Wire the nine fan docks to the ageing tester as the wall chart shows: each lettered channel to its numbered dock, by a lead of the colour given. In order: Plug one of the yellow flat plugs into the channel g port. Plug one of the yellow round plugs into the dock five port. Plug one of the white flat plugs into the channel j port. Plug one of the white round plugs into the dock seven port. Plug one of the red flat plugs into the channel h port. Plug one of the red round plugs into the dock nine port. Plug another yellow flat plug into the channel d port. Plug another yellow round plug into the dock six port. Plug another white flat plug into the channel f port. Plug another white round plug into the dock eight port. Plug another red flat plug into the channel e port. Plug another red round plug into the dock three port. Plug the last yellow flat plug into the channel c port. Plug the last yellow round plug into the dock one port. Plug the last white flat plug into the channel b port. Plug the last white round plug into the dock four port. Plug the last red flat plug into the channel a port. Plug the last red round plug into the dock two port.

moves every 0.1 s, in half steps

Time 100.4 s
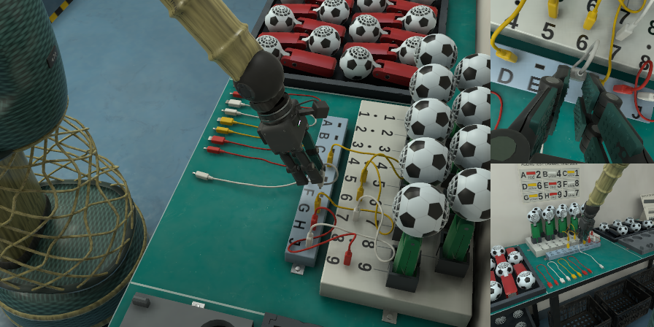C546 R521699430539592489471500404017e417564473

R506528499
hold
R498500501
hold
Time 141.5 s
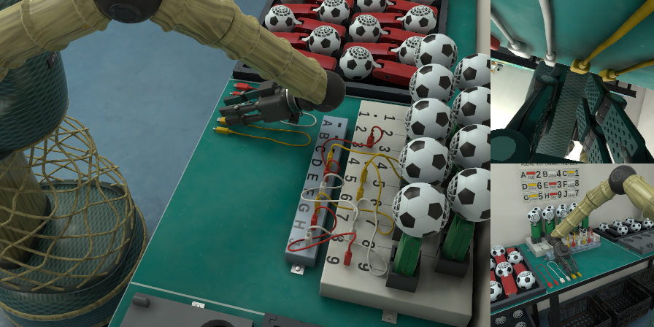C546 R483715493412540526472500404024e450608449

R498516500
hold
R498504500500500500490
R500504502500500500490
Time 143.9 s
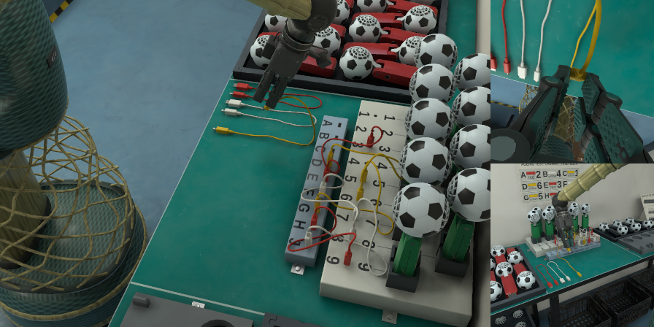C546 R504689477466594511471501404017e423572450

R532498471488500464500
R534498471488500464500
R534500471488500464500e469476509
R538500472488500462500e473478510
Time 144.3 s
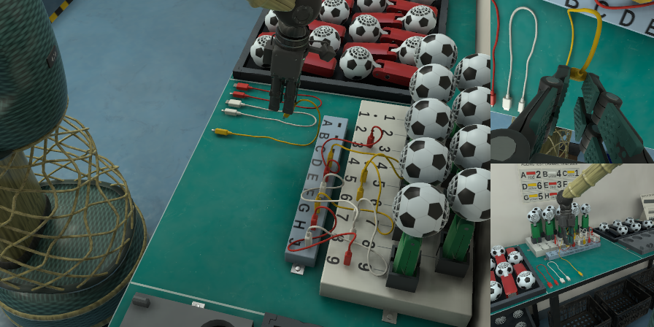C546 R512689471492600502471500404017e416566452

R540502471488498462500
R541502473488498464500
R545506474488500464500
R548514472488502464500
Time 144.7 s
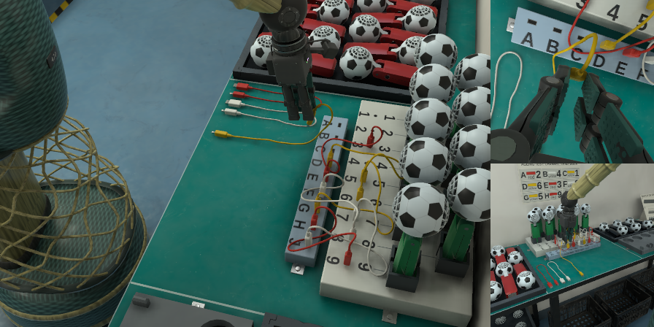C546 R520690465516599495472500404017e413563457

R545532476490500467500
R537548482491500471500
R527554490494500482500
R514548495
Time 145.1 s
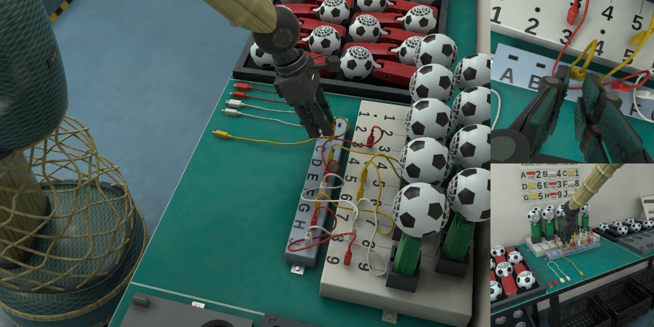C546 R529697460538592489471500404017e418565466

R505530497
R502510500
hold
hold
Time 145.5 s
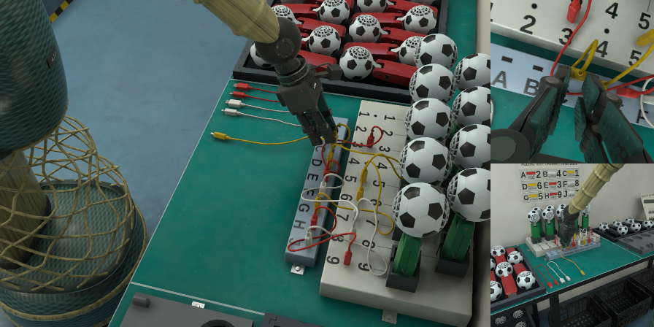C546 R531702460539591488472500404017e420567468

hold
hold
R498500500
R498500500
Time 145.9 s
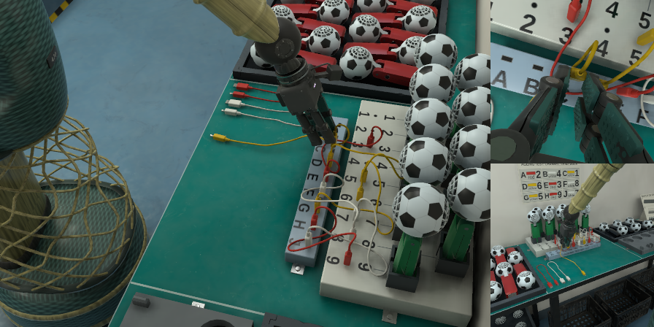C546 R531703460539591488471500404017e420567468

R499500498
hold
hold
hold
R508500510
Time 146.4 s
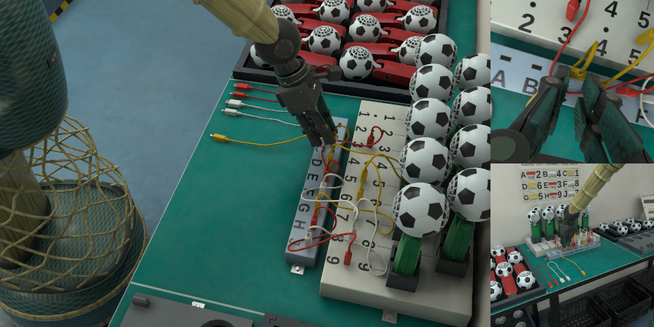C546 R530703459539591488471500404017e420567467

R516502518
R517506523
R516506520
R504508509
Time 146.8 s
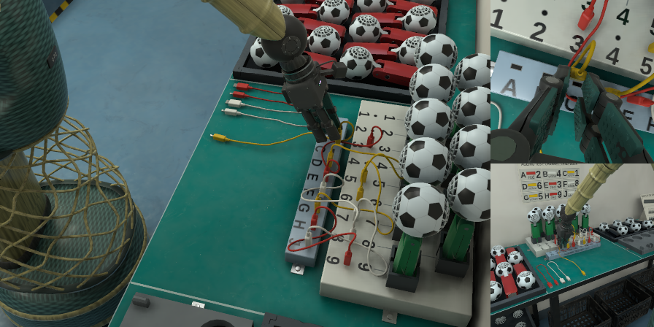C546 R534704464539591488471500404017e423569470

R490514498
R482512489
R484504488
R491500494
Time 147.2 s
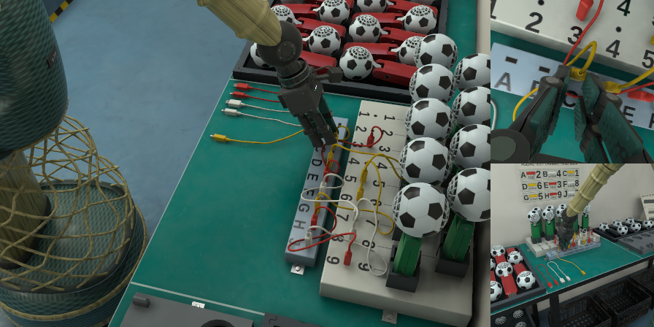C546 R531706462539591488471500404017e422569470

hold
hold
R499498498
hold
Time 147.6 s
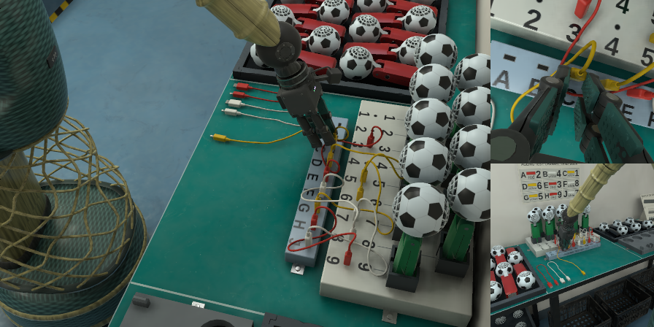C546 R531706462539591488471500404017e422568470

R499500498
R500504500
R500508500
R500512500
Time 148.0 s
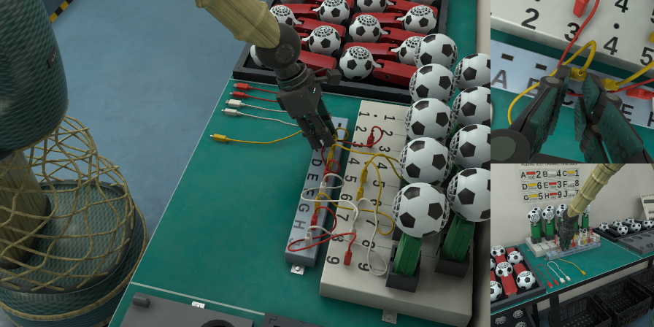C546 R531707461539591488471500404017e422569470

R500514500
R500520500
R500522500
R500522500
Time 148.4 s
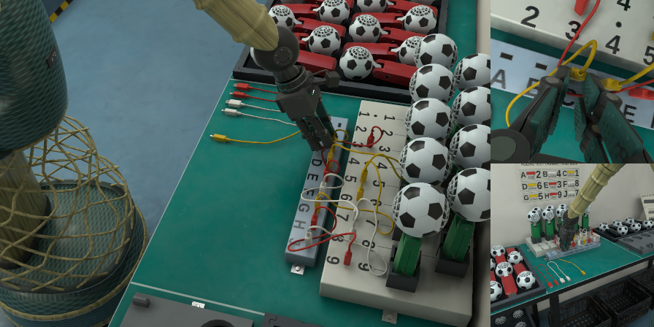C546 R531708461540591488472500404017e423569471

hold
hold
R500508500
R500502500
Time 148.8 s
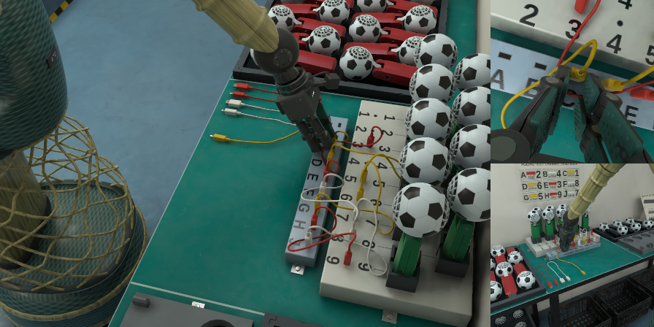C546 R531709461540591488471500404017e424570471

R500498502
R500494502
R498494500
hold
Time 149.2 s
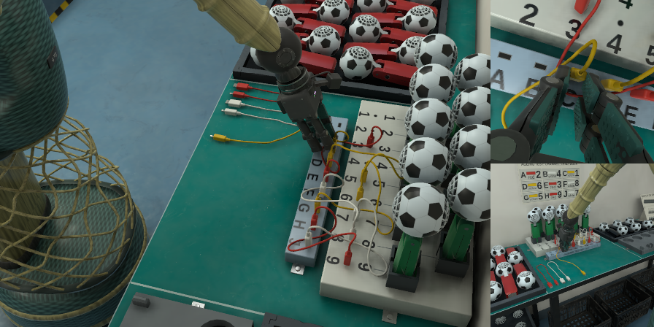C546 R531709461539592488472500404017e424570470

R500494502
R498494500
R498494500500500500510
hold
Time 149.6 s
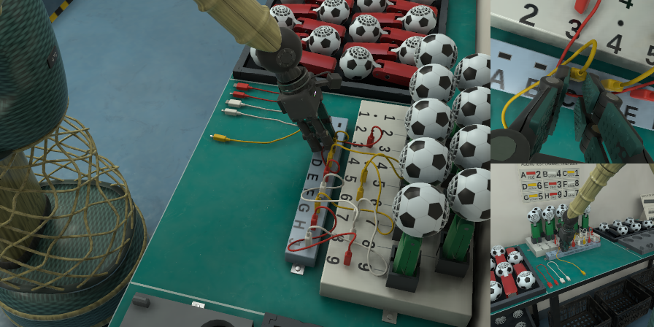C546 R531709461538592489472500404017e424570469

hold
hold
hold
hold
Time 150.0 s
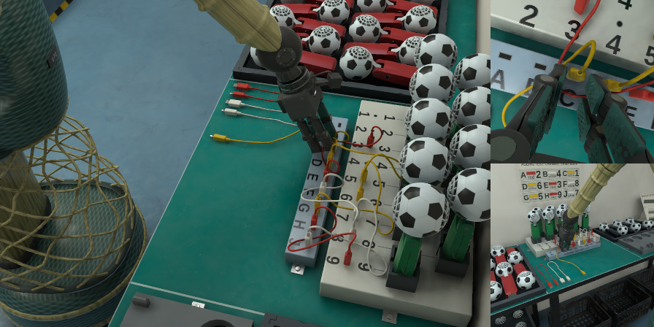C546 R531708461538592489472500404025e423569469

R498498501
R490478506
R479452509501500504505
R471432509505500515500e460472451
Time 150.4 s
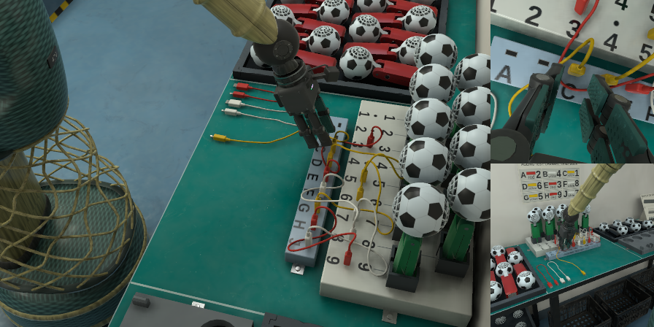C546 R529705462538592489472500404030e419566469

R469430509508500529500e466482426
R465440508510500533500e476492430
R457456514512500536500
R452468519512500536500
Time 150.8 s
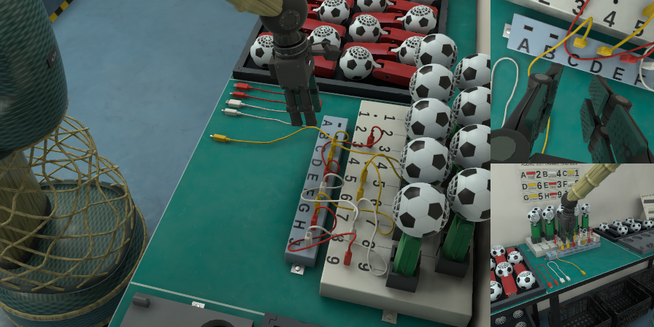C546 R520690465516599495472500404032e413563455

R453482515512502536500
R454494514512502538500
R455500516512500538500
R457502516512500536500
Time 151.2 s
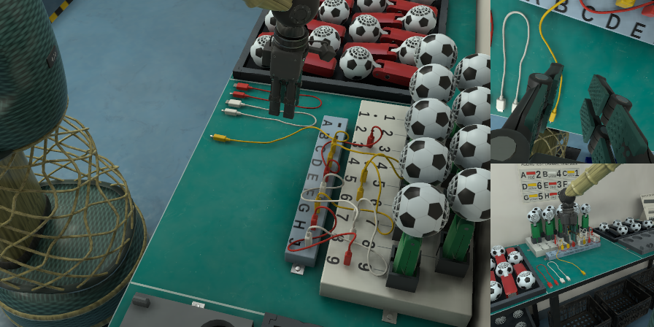C546 R510687468489599503471500404032e415566449

R457502516512500536500
R457504514512500538500
R459504515512500538500
R459504517512500536500
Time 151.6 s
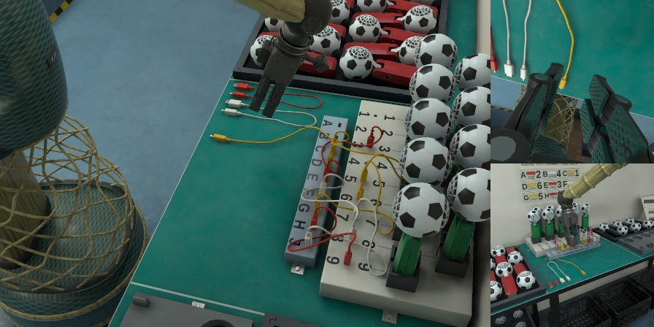C546 R501688471463592511471500404032e420571446

R459506517510500535500e531534483
R459506515510500535500e531538483
R461510515512500536500e532538487
R461514515512500538500
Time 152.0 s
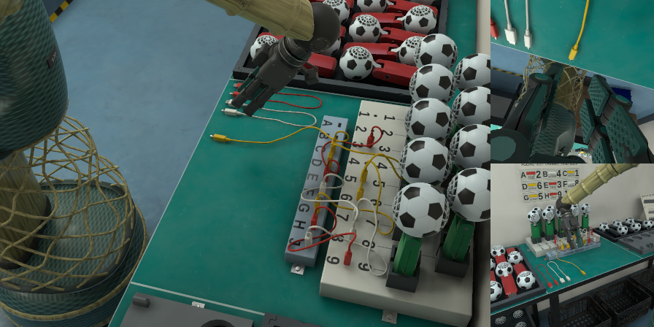C546 R492689474441579518471500404032e426578443

R459520515512500538500
R462532513512500536500
R467540510512500536500
R473550508510500535500
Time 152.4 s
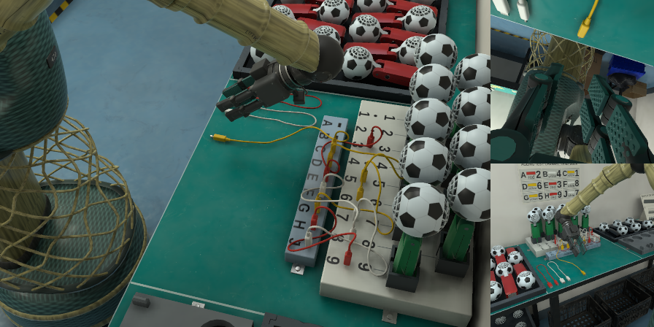C546 R483695477422558523471500404032e435589441

R478558507509500533500
R482554508508500525500
R485544505505500514500
R491524504
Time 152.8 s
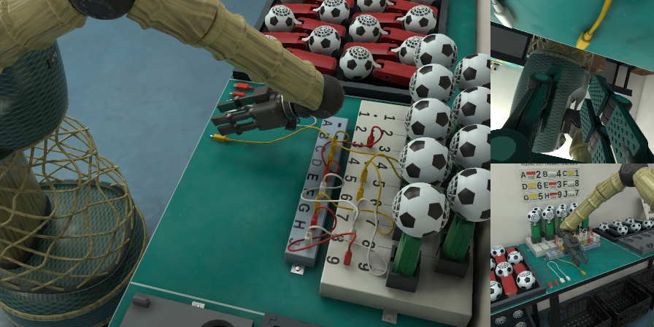C546 R479707478413541526472500404032e443601441

hold
R500500502500500500500
hold
R500504500500500500487
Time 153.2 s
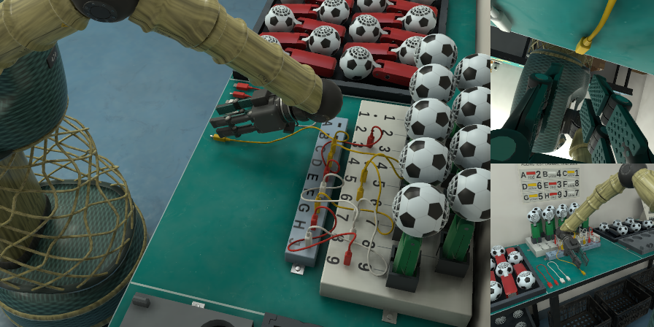C546 R479708478412541526472500404032e444602441

R500522502500504500500
R498540501500508500500
R498542500
R498532500500502500500
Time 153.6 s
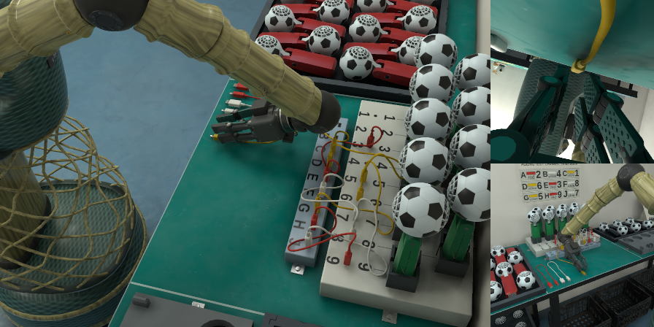C546 R479714478413540529468500405019e446606440

R498516501
hold
R498504500500500500491
R498504500500500500491
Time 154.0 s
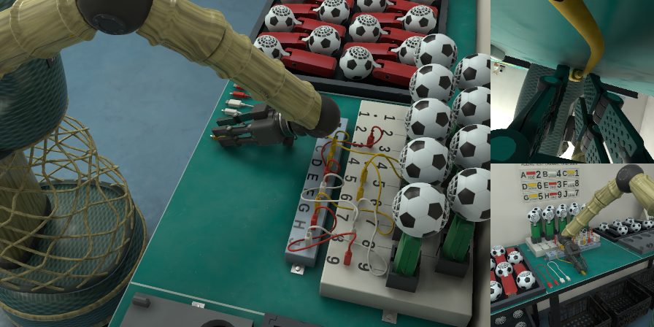C546 R479716478413540529468500405019e447607440

R500504502500500500491
R500504502500500500494
R498504500500500498494
R500504502499500498494
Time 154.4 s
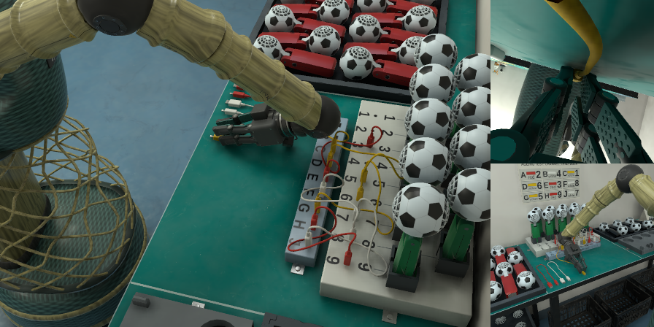C546 R479716478413540530468500405011e446607440

hold
R500504502500500500500
hold
hold
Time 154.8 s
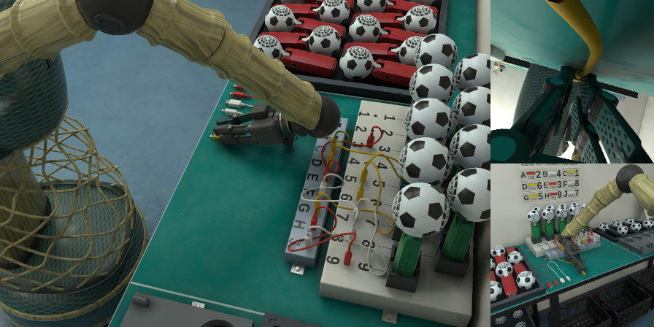C546 R479716478413540529468500405011e447607440

R504476499499500496500e487482493
R509448498498500491500e475460492
R509420496495500485500e459434498
R509408496491500477500e446418503
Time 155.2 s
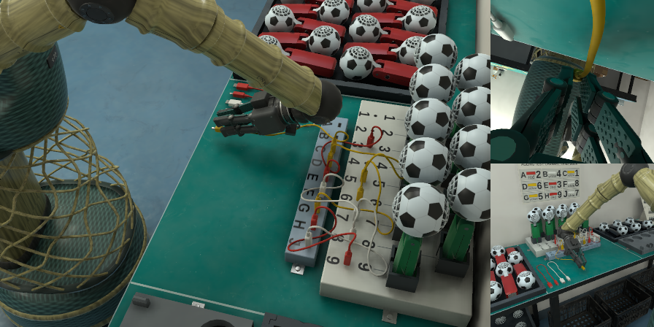C546 R480706478416546529468501405011e441599439

R515402497490500473500
R523406497491498471500
R540418497489498469500
R553432500490500467500
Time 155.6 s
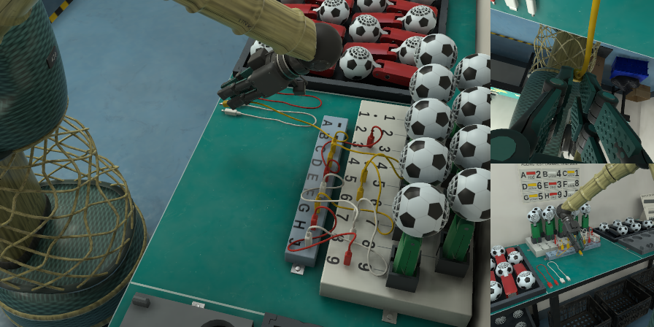C546 R486686477429566524469500405011e429581442

R563454503490500467500
R569474504488498466500
R572486507488498464500
R570492507488500464500
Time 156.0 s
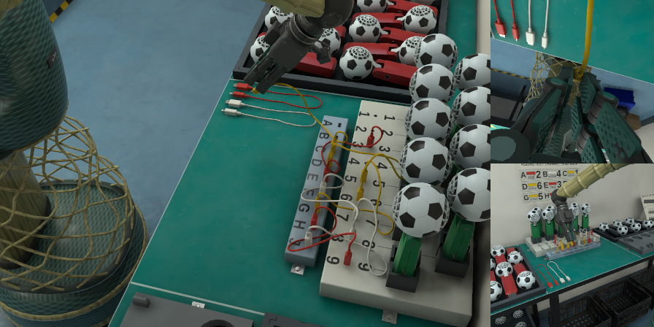C546 R499679478445582518469500405011e425575448

R568494506488500464500
R569496504488500464500
R568498508488498464500e494486523
R568498508488498462500e494488523
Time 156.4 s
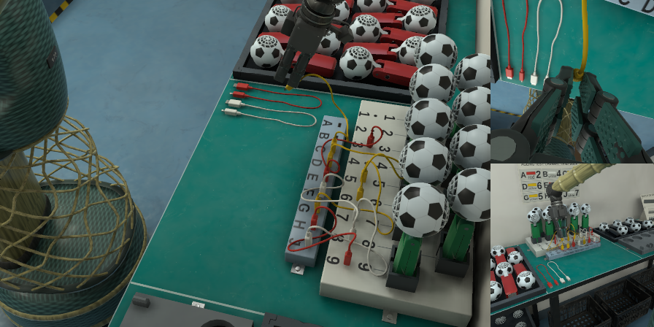C546 R514678479469594510470500405011e424573455

R568500506490500463500
R568500506490500465500
R572502507488500464500
R575504506488500464500
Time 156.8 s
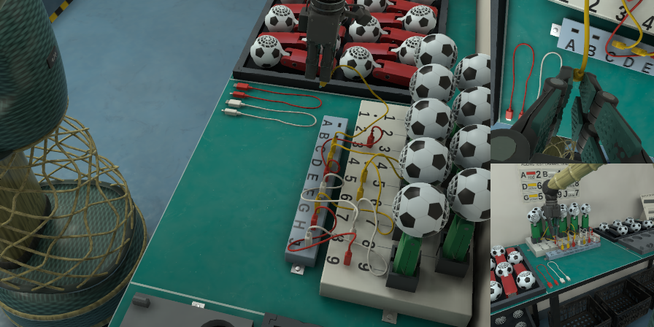C546 R532678481498600501470501404011e424571462

R575506504488498464500
R577512504488498462500
R575532504488500464500
R567552504490500467500
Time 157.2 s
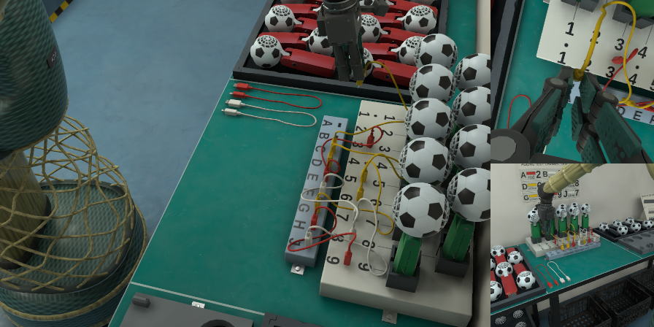C546 R549681482524597493471500404011e427573471

R547568501490500473500
R527570500493500478500
R512564501
R504550499499500496500
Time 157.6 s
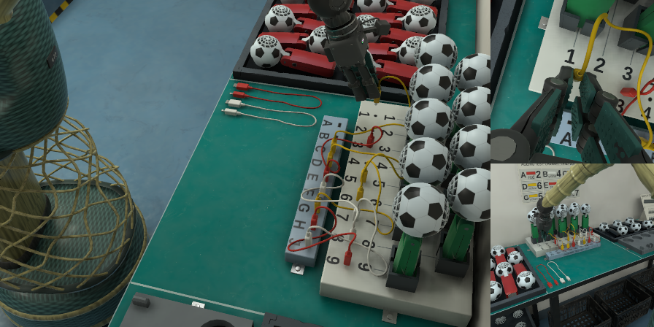C546 R556695482539592488471500404011e432578480

R502532500
R500512502
hold
hold
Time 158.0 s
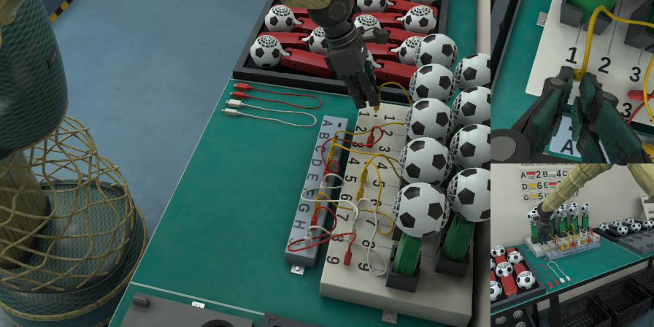C546 R556699482539591488471500404011e433579481

hold
R503508505
R503514511
R504514509
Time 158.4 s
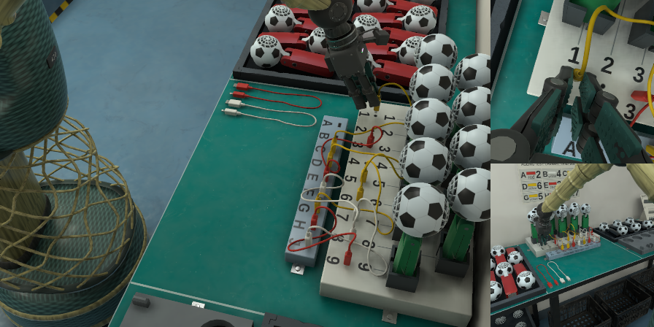C546 R557700483539591488471500404011e434580481

R501512504e505506495
R500510500e504504493
R500510498
R500510500
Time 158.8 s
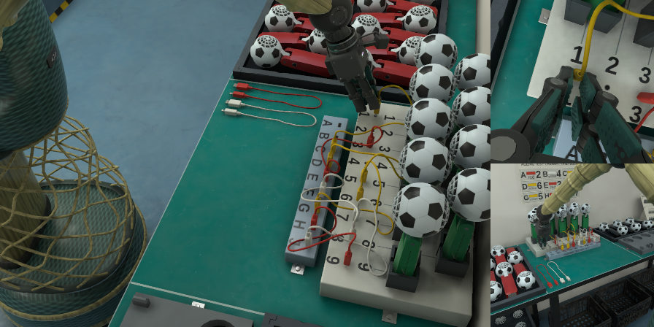C546 R557703483539591488471500404011e436582481

R500512502
R498516500
R498518500
R500522500
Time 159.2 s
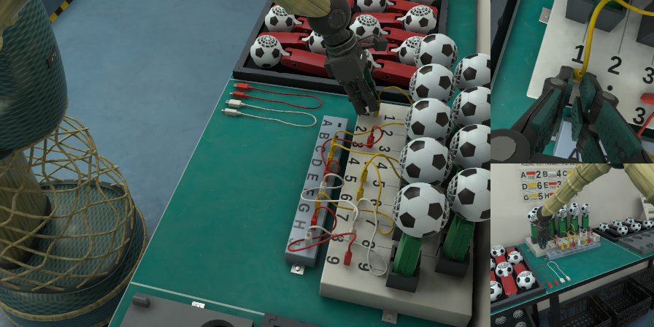C546 R557704484540591488471500404011e436582482

R500526500
hold
hold
R500508500
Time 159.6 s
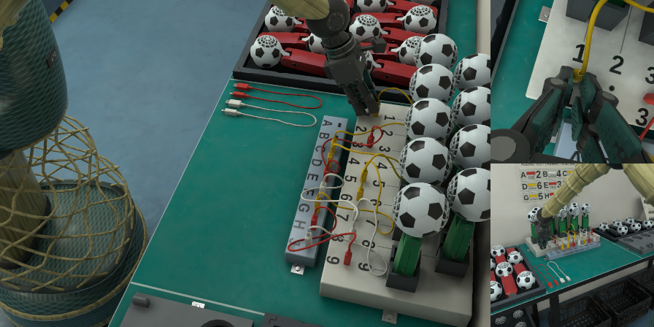C546 R557705484541591488471500404011e436583483

R498502500
R500498502
hold
R498496500
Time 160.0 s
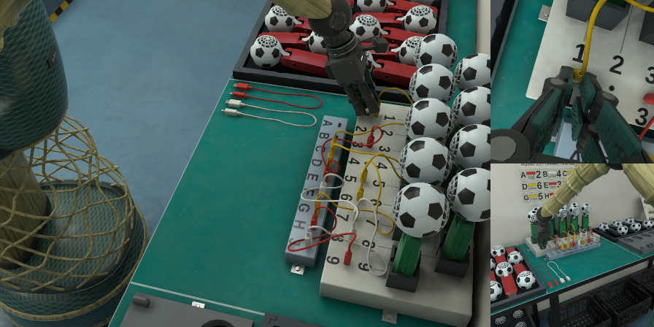C546 R557705484539591488471500404011e436583482

hold
R498496501
hold
R498498500500500500510
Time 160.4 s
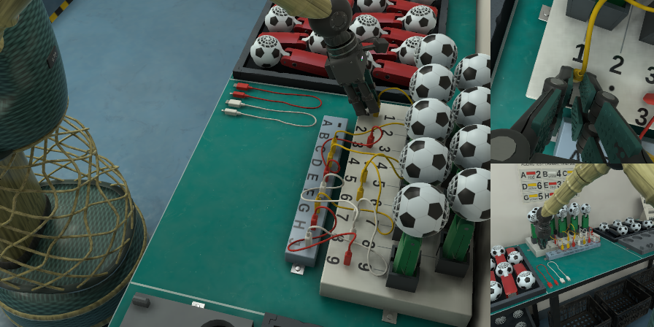C546 R557705484539591488471500404011e436583482

hold
R500496502
R500498502
R498496501
